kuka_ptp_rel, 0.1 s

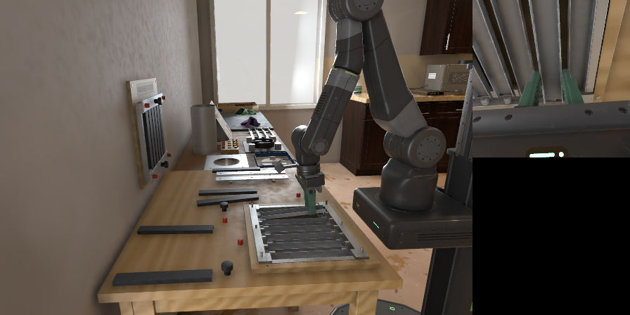R joints -8 37 122 2 26 6, 346 -23 36, -9 0 -100, 1 -100 0, 29. Torso joints 459. Base. Camera 591 824 464, -2 -96 -29, -100 3 -3

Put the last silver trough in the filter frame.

PTP_REL {A1 -0.04, A2 0.42, A3 -0.11, A4 0.03, A5 -0.31, A6 0.01}
GRIP(0.0)
